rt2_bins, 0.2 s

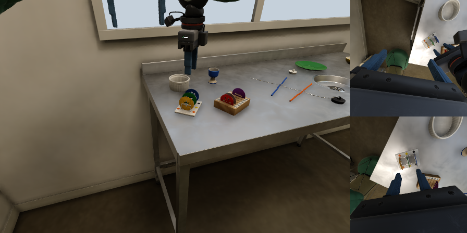R 703 -260 1004, 1 -1 -100, 76 -65 1, 40. L 693 -105 1151, 0 0 -100, 0 -100 0, 110. Camera 146 -30 1224, 79 -25 -57, -30 -95 0

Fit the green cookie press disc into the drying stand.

1 128 128 128 128 128 128 162 128 128 128 128 128 128 0
